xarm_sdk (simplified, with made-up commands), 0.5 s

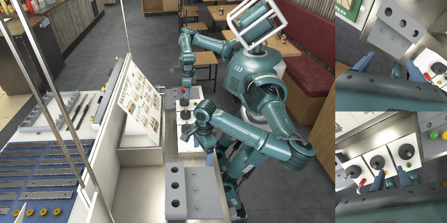R 353 -14 248, 2 0 -100, -15 -99 0, 36. L 323 411 251, 0 0 -100, 35 -94 0, 90. Base. Camera 418 992 913, 4 -79 -61, -100 0 -6
right.set_servo_cartesian([353.2, -13.5, 248.2, -179.9, -1.1, -8.4])
right.set_gripper_position(281)
left.set_servo_cartesian([323.1, 410.7, 250.9, -179.8, -0.1, 20.3])
left.set_gripper_position(697)
base.move(0.0, 0.0, 0.0)

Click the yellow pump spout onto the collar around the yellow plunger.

right.set_servo_cartesian([388.7, -133.4, 239.1, -180.2, -1.6, -5.8])
left.set_servo_cartesian([322.9, 410.6, 250.5, -179.6, -0.1, 20.4])
